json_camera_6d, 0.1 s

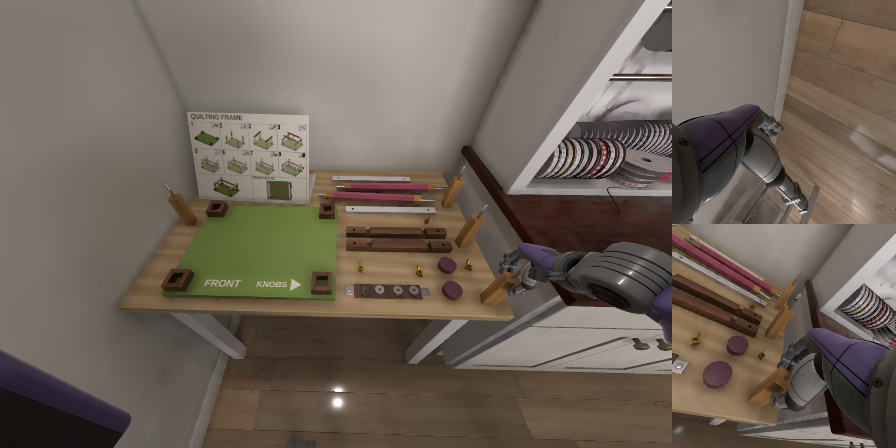R 394 125 507, 0 68 73, 27 -70 65, 36, tips 15 20 124, 24 71 126, 6 71 125, -10 40 66. L -302 788 420, 49 84 -24, 75 -54 -37, 96, tips 15 12 123, 21 -106 124, 4 -106 125, -13 -107 122. Base. Head 13 47. Camera 1327, 0 -68 -73
{"right": {"position": [0.394, 0.125, 0.507], "rotation": [-0.962, -0.201, 0.184, 0.273, -0.705, 0.655], "gripper": 0.036, "thumb": [0.015, 0.020, 0.124], "index": [0.024, 0.071, 0.126], "middle": [0.006, 0.071, 0.125], "ring": [-0.010, 0.040, 0.066]}, "left": {"position": [-0.302, 0.788, 0.420], "rotation": [0.440, -0.005, 0.898, 0.752, -0.545, -0.372], "gripper": 0.096, "thumb": [0.015, 0.012, 0.123], "index": [0.021, -0.106, 0.124], "middle": [0.004, -0.106, 0.125], "ring": [-0.013, -0.107, 0.122]}, "base": [0.000, 0.000, 0.000], "head": [0.227, 0.825]}

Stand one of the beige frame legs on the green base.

{"right": {"position": [0.394, 0.126, 0.507], "rotation": [-0.962, -0.201, 0.185, 0.273, -0.705, 0.654], "gripper": 0.027, "thumb": [0.015, 0.024, 0.124], "index": [0.024, 0.065, 0.126], "middle": [0.006, 0.066, 0.125], "ring": [-0.010, 0.040, 0.066]}, "left": {"position": [-0.302, 0.788, 0.420], "rotation": [0.441, -0.005, 0.897, 0.752, -0.544, -0.373], "gripper": 0.096, "thumb": [0.015, 0.012, 0.123], "index": [0.021, -0.106, 0.124], "middle": [0.004, -0.106, 0.125], "ring": [-0.013, -0.107, 0.122]}, "base": [0.000, 0.000, 0.000], "head": [0.227, 0.825]}
